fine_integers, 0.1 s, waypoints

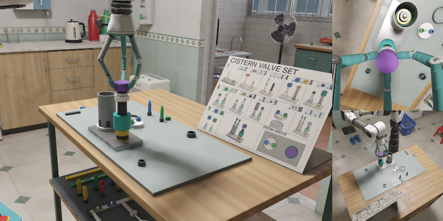R 280 -533 1008, 0 1 -100, 93 -37 0, 42, tips 0 -27 198, 22 14 199, -24 14 199. Base. Camera -410 -1216 1240, 76 57 -31, 61 -80 3
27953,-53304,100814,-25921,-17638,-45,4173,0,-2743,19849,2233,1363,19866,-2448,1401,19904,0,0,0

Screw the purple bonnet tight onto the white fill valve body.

27920,-53345,100180,-26004,-17509,-10,2717,0,-1229,19462,453,218,19244,-410,127,19210,-1,22,2
